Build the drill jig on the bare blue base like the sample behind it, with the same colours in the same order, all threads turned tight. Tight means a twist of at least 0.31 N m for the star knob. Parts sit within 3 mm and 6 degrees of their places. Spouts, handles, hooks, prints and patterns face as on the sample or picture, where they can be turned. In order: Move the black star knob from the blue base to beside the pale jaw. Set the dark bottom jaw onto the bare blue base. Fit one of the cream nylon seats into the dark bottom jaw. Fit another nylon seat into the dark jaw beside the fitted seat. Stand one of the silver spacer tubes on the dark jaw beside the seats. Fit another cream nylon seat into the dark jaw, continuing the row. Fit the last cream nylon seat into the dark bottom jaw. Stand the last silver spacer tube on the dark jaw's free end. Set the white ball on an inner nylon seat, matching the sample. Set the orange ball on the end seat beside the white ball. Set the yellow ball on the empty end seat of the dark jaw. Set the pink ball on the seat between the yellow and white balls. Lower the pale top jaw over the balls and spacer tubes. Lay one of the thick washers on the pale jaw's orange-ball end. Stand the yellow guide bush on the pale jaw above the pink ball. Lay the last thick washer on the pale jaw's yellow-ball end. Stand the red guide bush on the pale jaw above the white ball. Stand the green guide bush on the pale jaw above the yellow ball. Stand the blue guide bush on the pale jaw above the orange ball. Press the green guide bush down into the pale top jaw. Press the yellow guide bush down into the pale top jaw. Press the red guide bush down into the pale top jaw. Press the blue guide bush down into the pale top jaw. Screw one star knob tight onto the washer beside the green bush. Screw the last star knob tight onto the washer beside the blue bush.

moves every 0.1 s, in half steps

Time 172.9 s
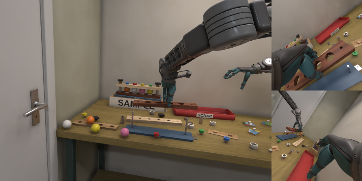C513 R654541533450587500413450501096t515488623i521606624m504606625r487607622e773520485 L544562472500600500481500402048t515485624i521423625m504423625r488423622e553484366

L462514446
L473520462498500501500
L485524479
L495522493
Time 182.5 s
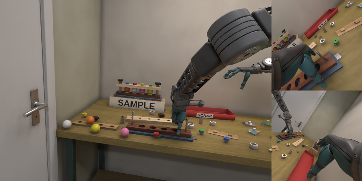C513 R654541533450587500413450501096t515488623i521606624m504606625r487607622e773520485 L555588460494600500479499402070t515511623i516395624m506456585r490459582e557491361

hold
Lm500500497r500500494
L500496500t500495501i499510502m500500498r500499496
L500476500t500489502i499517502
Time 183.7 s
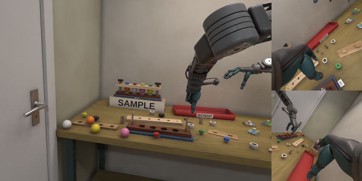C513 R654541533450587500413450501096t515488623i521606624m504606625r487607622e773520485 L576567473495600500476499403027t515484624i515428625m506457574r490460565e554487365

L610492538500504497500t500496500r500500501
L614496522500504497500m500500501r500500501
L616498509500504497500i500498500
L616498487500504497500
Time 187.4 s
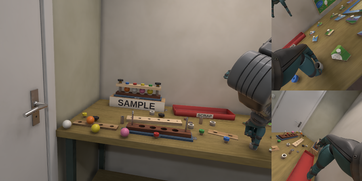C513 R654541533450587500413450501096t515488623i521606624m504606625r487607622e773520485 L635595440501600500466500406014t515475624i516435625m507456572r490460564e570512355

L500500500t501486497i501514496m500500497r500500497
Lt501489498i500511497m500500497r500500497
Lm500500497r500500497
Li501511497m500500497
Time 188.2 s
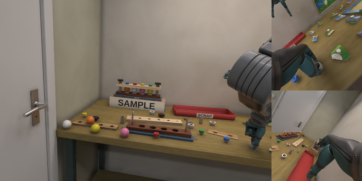C513 R654541533450587500413450501096t515488623i521606624m504606625r487607622e773520485 L635595440501600500466500406015t515475624i515435625m507456564r490459557e570512355

hold
L500498500
L500480500
L498456501e486480500
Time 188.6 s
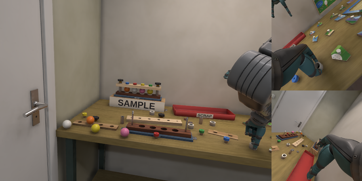C513 R654541533450587500413450501096t515488623i521606624m504606625r487607622e773520485 L635594440501600500466500406015t515475624i515435625m507455563r490458556e570512355

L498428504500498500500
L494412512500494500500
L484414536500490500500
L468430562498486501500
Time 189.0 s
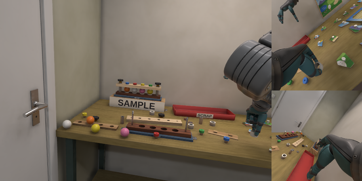C513 R654541532450587500413450501096t515488623i521606624m504606625r487607622e773520485 L634579443501600500470500405015t515475624i515435625m507455563r490458556e566507355

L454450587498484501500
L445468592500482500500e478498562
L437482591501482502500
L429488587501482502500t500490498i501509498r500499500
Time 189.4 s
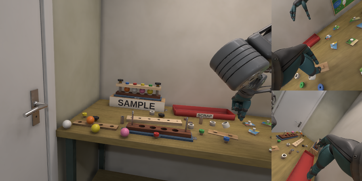C513 R654541533450587501413450501096t515488623i521606624m504606625r487607622e773520485 L624571460500600500481500402001t516466623i516444623m507455563r490458556e562506366

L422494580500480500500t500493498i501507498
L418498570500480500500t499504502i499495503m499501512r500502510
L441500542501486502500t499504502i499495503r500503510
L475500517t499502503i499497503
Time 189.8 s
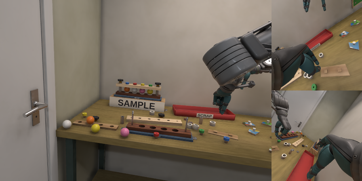C513 R654541533450587501413450501096t515488623i521606624m504606625r487607622e773520485 L609569474500600500493500400000t515465623i516443625m506457572r490460564e560505373

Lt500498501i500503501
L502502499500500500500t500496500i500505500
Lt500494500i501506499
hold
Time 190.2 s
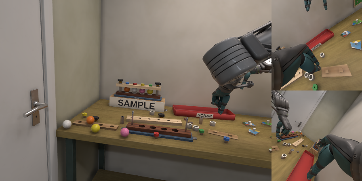C513 R654541533450587500413450501096t515488623i521606624m504606625r487607622e773520485 L609570474500600500494500400000t515462624i516447626m506456574r490460566e560505373

L500500500t500499500i500501500
L486496505500504500500t500514500i498484500
L465490510500510500500t500522500i498476500
L434494517500516500500i499479499
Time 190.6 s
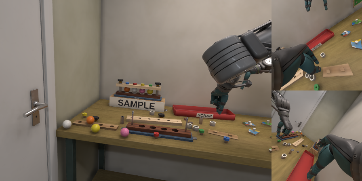C513 R654541533450587500413450501096t515488623i521606624m504606625r487607622e773520485 L607569475500600500492500400004t515467625i516440626m506456575r490460566e559503373

L411506523500522500500
L405524528500524500500
L412538525500524500500i500499500
L439552518500522500500
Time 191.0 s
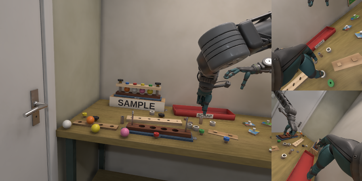C513 R654541533450587501413450501096t515488623i521606624m504606625r487607622e773520485 L589572480500600500475500403027t515482625i515424625m506456575r490460566e556496375

L465558510500518500500
L488552504500514500500
L497538500
L500522500
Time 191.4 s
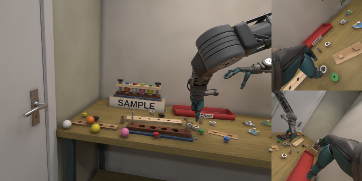C513 R654541533450587501413450501096t515488623i521606624m504606625r487607622e773520485 L584581481500600500466500406028t515483625i515423625m506456575r490460566e556497379

L499514498
hold
hold
hold
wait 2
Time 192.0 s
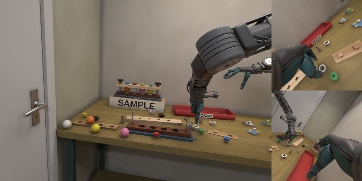C513 R654541533450587500413450501096t515488623i521606624m504606625r487607622e773520485 L584584481500600500466500406028t515483625i515423625m506456575r490460566e556498379

L502500499
hold
hold
hold
L501516502
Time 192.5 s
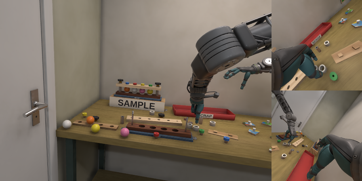C513 R654541533450587500413450501096t515488623i521606624m504606625r487607622e773520485 L584584481500600500466500406028t515483625i515423625m506456575r490460566e556498379

L501532502500502500500
L501544502
L501542502t500494499i500504500e504512517
L500534500
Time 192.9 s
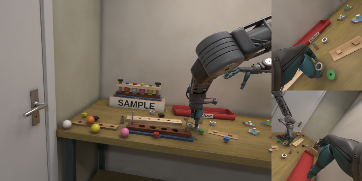C513 R654541533450587500413450501096t515488623i521606624m504606625r487607622e773520485 L584592481500600500465500406024t515480624i515425625m506456575r490460566e557501381

L500524500t500495500i500504500
L500514500t500497500i499504500
Lt500497500i499504500
Lt500496500i500504500
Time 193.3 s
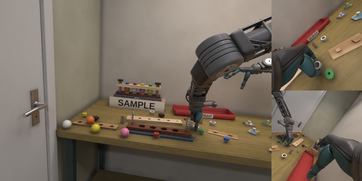C513 R654541533450587500413450501096t515488623i521606624m504606625r487607622e773520485 L584595481500600500465500406017t515475624i515429625m506457574r490460566e558502383

Li500505500
L500502500t500496500i500505500
Lt500497499i500504499
Lt501487496i502513496m500500497r500500498
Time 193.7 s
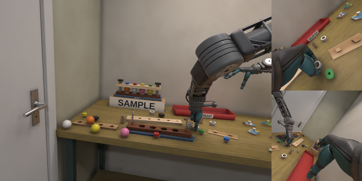C513 R654541533450587500413450501096t515488623i521606624m504606625r487607622e773520485 L584595481500600500465500406014t515473624i515432625m506457574r490460566e558502383

Lt502478493i503522493r500500497
Lt502475492i503523492m500500497r500500497
Li504524492m500500497r500500497
Lm500500497r500500497
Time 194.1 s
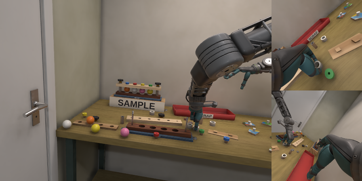C513 R654541533450587500413450501096t515488623i521606624m504606625r487607622e773520485 L584595481500600500465500406012t515472624i515433625m506456571r490460562e558502383

L500488500m500500497r500500497
L497468500m500500497r500499497
L493442497
L485420493t503475491m500500497r500499497
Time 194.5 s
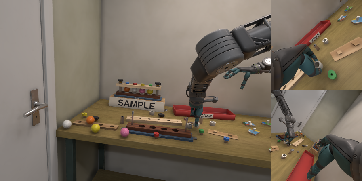C513 R654541533450587500413450501096t515488623i521606624m504606625r487607622e773520485 L584589481500600500465500406012t515472624i516433625m506456567r490459559e557500381

L472408485
L453410472m500500497r500499498
L434430459499498498500
L420454449t503476492m500499498r500498499
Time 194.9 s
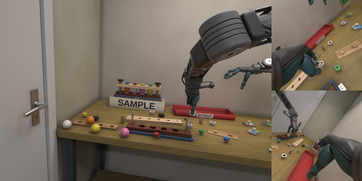C513 R654541533450587500413450501096t515488623i521606624m504606625r487607622e773520485 L573571475500600500466500406012t515471624i516433625m506456563r490458556e554490371

L412480445
L408502443
L416526447e507492468
L434546459
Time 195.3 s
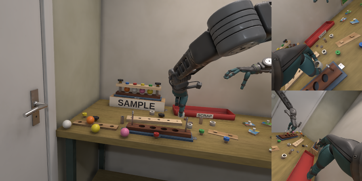C513 R654541533450587500413450501096t515488623i521606624m504606625r487607622e773520485 L556572464501600500466500406013t515472624i516433625m506455562r490456555e555487361

L456560472
L477562485
L491550494
L499536498
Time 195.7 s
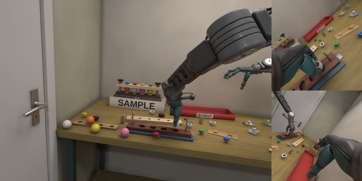C513 R654541533450587501413450501096t515488623i521606624m504606625r487607622e773520485 L552583461501600500466500406013t515472624i516433625m506455562r490456555e556491362

L500522500
L500514500501498502500
hold
hold
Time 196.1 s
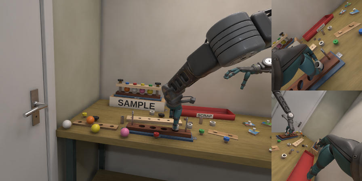C513 R654541533450587500413450501096t515488623i521606624m504606625r487607622e773520485 L552586461500600501467501406013t515472624i516433625m506455562r490456555e557492363

L500500500
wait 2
L500502500
L500504500
L500506500
L500508500
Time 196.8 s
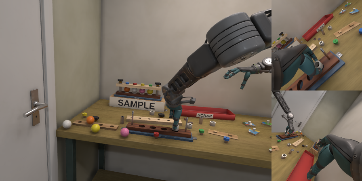C513 R654541533450587500413450501096t515488623i521606624m504606625r487607622e773520485 L551587461500600501467501406013t515472624i516433625m506455562r490456555e557493363

L500508500t504476492
L500508500
L500506500
hold
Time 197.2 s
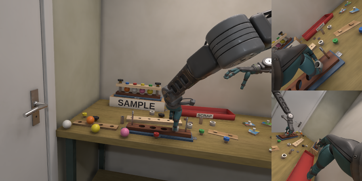C513 R654541533450587500413450501096t515488623i521606624m504606625r487607622e773520485 L551588461500600501467501406013t517472624i516433625m506455562r490456555e557494364

hold
hold
L500502500
L500504500
L500504500
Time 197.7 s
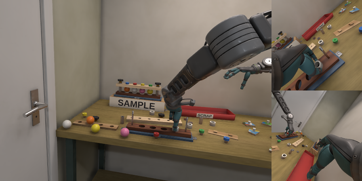C513 R654541533450587500413450501096t515488623i521606624m504606625r487607622e773520485 L551589461500600501467501406013t517472624i516433625m506455562r490456555e557494364

L500504500t501482494i501518494
Lt500494499i500506499
Lt500501500i501499500
Lt500503500i501496500
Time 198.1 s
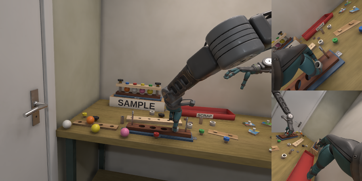C513 R654541533450587500413450501096t515488623i521606624m504606625r487607622e773520485 L551589461500600501467501406015t517474624i515432625m506455562r490456555e557494364

Lt500504499i501495500
Lt499508500i500492500m500501505r500502504
Li500491500m500501506r500501505
Lt499504500i499492500m500499507r500501505
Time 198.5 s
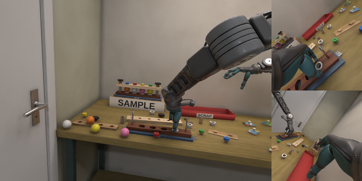C513 R654541533450587500413450501096t515488623i521606624m504606625r487607622e773520485 L551589461500600501467501406025t516481624i516425625m506456567r490458559e557494364

Li499496500m500500506r500501505
Li499502500m500500505r500501505
L500494500i499504500r500501504
L500478500i500504500m500500502
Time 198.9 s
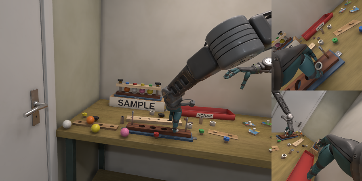C513 R654541533450587500413450501096t515488623i521606624m504606625r487607622e773520485 L552589461500600501467501406027t516482624i515423625m506456573r490459565e557494364

L503456500500498500500r500501501
L511432509500494500500
L525416519500490500500e491456487
L546420531500490500500
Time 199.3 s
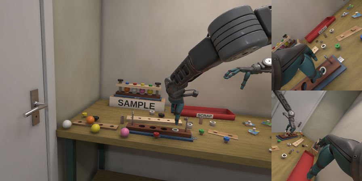C513 R654541533450587500413450501096t515488623i521606624m504606625r487607622e773520485 L554577462500600501470501405026t516482624i515425625m506456574r490460566e556488361

L566432541499490498500
L583456552499488498500
L590472561500488500500
L594488561500488500500
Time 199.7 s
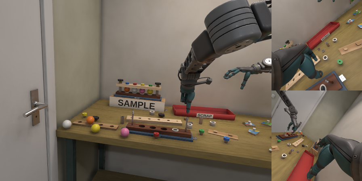C513 R654541533450587500413450501096t515488623i521606624m504606625r487607622e773520485 L569567472500600500478500403026t516482624i515425625m506456574r490460566e554486365

L594496561500488500500
L594500561500488500500e500536569
L595500562500488500500
L593498562500488500500
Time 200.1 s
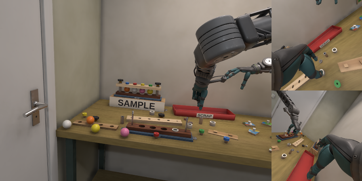C513 R654541533450587501413450501096t515488623i521606624m504606625r487607622e773520485 L588566484500600500485499401026t516482624i515425625m506456574r490460566e554493378

L594502561500488500500
L593510559500488500500
L589520557502490499500e532550580
L575536547502490499500
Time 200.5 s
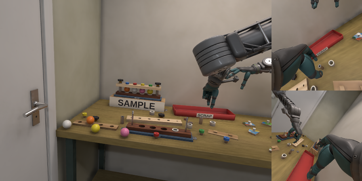C513 R654541533450587501413450501096t515488623i521606624m504606625r487607622e773520485 L606568496500600499493499400026t516482624i515425625m506456574r490460566e559504394

L554550535500492500500
L534558520500492500500
L517554510500494500500
L504544502
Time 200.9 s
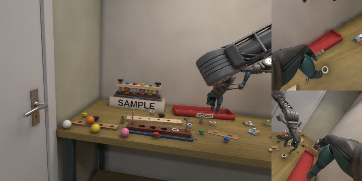C513 R654541533450587501413450501096t515488623i521606624m504606625r487607622e773520485 L614579501501600499499499400026t516482624i515425625m506456574r490460566e566512401

L501530502
L500518500
L500510500
hold
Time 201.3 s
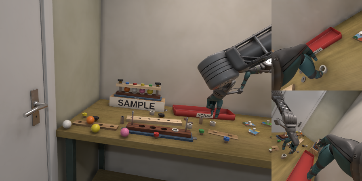C513 R654541533450587500413450501096t515488623i521606624m504606625r487607622e773520485 L614583502501600499499499400026t516482624i515425625m506456574r490460566e567514401

hold
hold
L500516500501498502500
L499532498
L502544499e511514502
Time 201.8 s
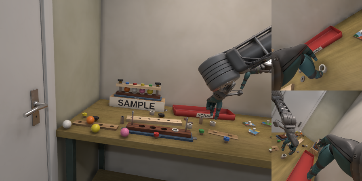C513 R654541533450587500413450501096t515488623i521606624m504606625r487607622e773520485 L614585502500600500500500400026t516482624i515425625m506456574r490460566e568516401

L500542500t499496500i500504500e511512502
L498536501e511512502
L500526500i500504500e509510499
L502516499t500497500i500504500e504506499
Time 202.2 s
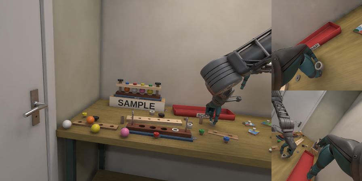C513 R654541533450587500413450501096t515488623i521606624m504606625r487607622e773520485 L614594501500600500500500400021t515478624i515428625m506456574r490460566e570518402

Lt500497500i500504500e500502500
Lt500497500i500504500
Lt500497500i500504500
L498500501t500497500i500504500
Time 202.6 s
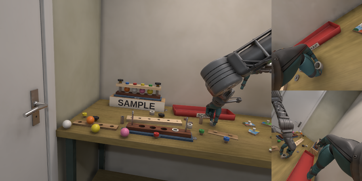C513 R654541533450587500413450501096t515488623i521606624m504606625r487607622e773520485 L614594501500600500500500400016t515475624i515432625m506456574r490460566e570518402

Lt500496499i500504499
Lt501487497i501513496m500500498r500499498
Lt502478493i503521492m500500497r500500497
Lt503476493i504523492m500500497r500500497
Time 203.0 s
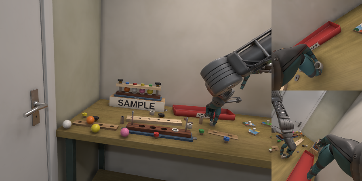C513 R654541533450587500413450501096t515488623i521606624m504606625r487607622e773520485 L614594502500600500500500400014t515474624i515435625m506456572r490460563e570518402

Lt503475492i504523492m500500497r500500497
Lm500500497r500500497
Lt501488497i501512497m500500499r500500499
Lt500501500i499500500m500500502r500500502
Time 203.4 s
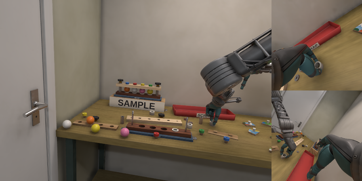C513 R654541533450587500413450501096t515488623i521606624m504606625r487607622e773520485 L614594502500600500500500400014t515474624i516434625m506456569r490460561e570518402

Lt500503500i500498500
Lt500503500i500497500
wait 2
Lt500501500i499498500m500500501r500500501
Lt500501500m500500502r500500502
Li499498500r500500502
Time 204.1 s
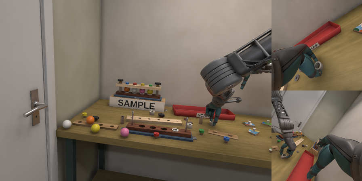C513 R654541533450587500413450501096t515488623i521606624m504606625r487607622e773520485 L614594502500600500500500400020t515478624i515429625m506456573r490460564e570518402

Lt500501500m500500502r500500502
L500502500i500499500
L500506500
L500508500t500496500i500505500
Li500505500
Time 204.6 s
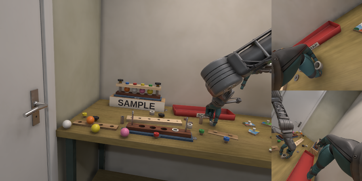C513 R654541533450587500413450501096t515488623i521606624m504606625r487607622e773520485 L614595502500600500500500400021t515478624i515428625m506456574r490460566e571519402

Li500505500
Lt500497500i500505500
Lt501496500i501505499
Lt502486497i502514496m500500497r500500498
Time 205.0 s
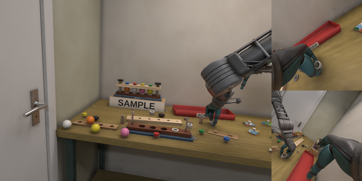C513 R654541533450587500413450501096t515488623i521606624m504606625r487607622e773520485 L614595502500600500500500400015t515475624i516433625m506456574r490460566e571519402

Lt502477493i503522492r500500497
Lt502475492i503523492m500500497
Lt502475491i504524491m500500497r500500497
Lm500500497r500500497
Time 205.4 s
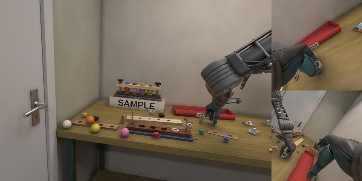C513 R654541533450587500413450501096t515488623i521606624m504606625r487607622e773520485 L614595502500600500500500400013t515473624i516434625m506456570r490459562e571519402

Lm500500497
Lt503476492m500500497r500500497
L500502500
Lm500500497r500499497
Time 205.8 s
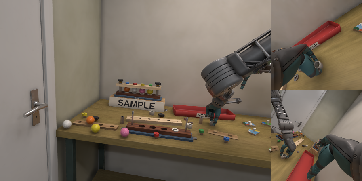C513 R654541533450587500413450501096t515488623i521606624m504606625r487607622e773520485 L614596502500600500500500400013t515473624i516434625m506456566r490459559e571519402

hold
Lm500500497r500499498
hold
L499496498
L499480498500498500500m500499499r500499499
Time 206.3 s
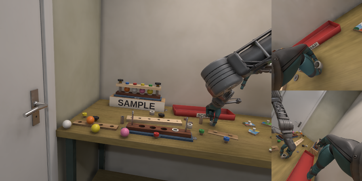C513 R654541533450587500413450501096t515488623i521606624m504606625r487607622e773520485 L614595502500600500500500400013t515473624i516434625m507456563r490458556e571519402

L492460496502494499500
L471446486502490499500
L445442475500486500500
L422450462498484501500e463460448
